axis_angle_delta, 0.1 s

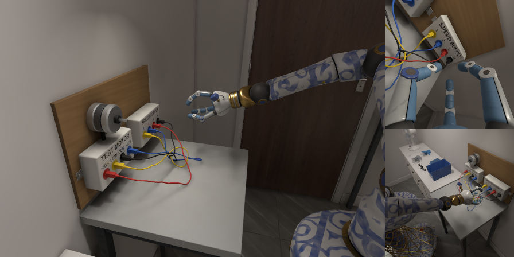R 673 -142 195, 88 34 -34, 47 -76 45, 38, tips 0 -27 146, 23 13 147, -23 13 146. Camera 206 517 505, 52 -74 -43, -81 -58 2

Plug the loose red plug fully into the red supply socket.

position: -0.6 -0.4 1.8; rotation: -0.42 0.91 0.02 6.0; gripper: 3.7; thumb: 0.0 0.0 0.0; index: 0.0 0.0 0.0; middle: 0.0 0.0 0.0
